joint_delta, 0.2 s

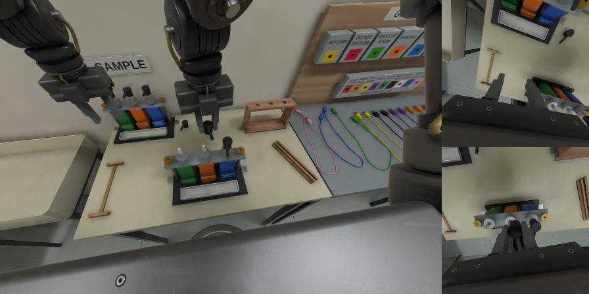R joints 132 5 -99 113 -67 36 15, 391 -17 1036, 1 0 -100, 13 -99 0, 25. L joints 136 32 -119 113 -74 34 -9, 469 253 1036, 0 1 -100, 10 -100 -1, 45. Torso joints 629. Base. Camera 122 -10 1315, 58 -9 -81, -15 -99 0

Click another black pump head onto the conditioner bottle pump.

R491477520519512489612492 L499499500499501499500500
